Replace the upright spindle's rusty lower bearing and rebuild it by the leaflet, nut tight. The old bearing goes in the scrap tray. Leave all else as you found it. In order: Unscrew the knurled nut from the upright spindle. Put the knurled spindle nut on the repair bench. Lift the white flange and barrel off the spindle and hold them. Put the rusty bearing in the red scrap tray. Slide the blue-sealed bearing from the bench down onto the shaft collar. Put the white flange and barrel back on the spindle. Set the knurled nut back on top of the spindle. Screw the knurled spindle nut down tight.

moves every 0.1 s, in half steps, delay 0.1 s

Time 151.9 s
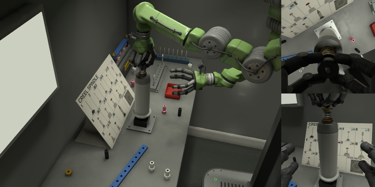C538 R537693529400509501501500600112t518436646i518564647m482564647r482436646e665672565 L500672528500600500558500582016t519517630i518484631m482489630r482511630e565621487

L502498499500394500500t500505500i500494499m500491499r500509500
L502498499500394500500t500502500i500497499m500490499r500509500
L502498499500394500500m500495500r500505500
L502498499500396500500i500501500m500499501r500501501
L503498497500396500500t500499500r500499501
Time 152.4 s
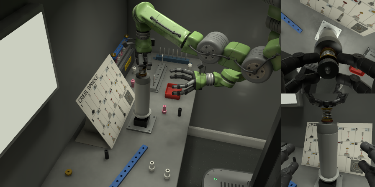C538 R537693529400509501501500600112t518436646i518564647m482564647r482436646e665672565 L500672529500600500464500593024t519520630i518480630m482479630r482521630e564627488

L503498497500396500500
L504500498500396500500m500501500
L502500499500396500500
L501498497499396498500
L501498497499396498500
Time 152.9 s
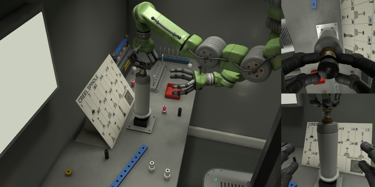C538 R537693529400509501501500600112t518436646i518564647m482564647r482436646e665672565 L500672528500600500403500523023t519519630i518480631m482481631r482520631e563631489

L501498497500396500500
L504498498500396500500
L504498498500396500500e499502503
L504498498500396500500
L503498497500396500500e498498501
